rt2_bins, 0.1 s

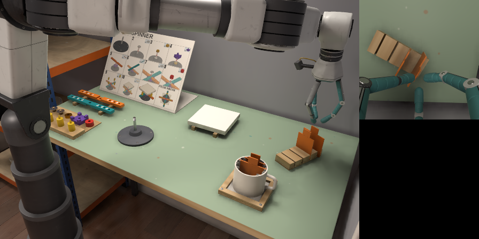R 644 -557 136, 6 -3 -100, 92 -38 7, 18, tips 0 -15 199, 13 8 200, -14 8 199. Base. Camera -327 -722 651, 70 51 -51, 59 -81 0

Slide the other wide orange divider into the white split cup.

0 128 128 123 128 128 126 230 128 128 128 128 128 128 128 128 128 128 128 128
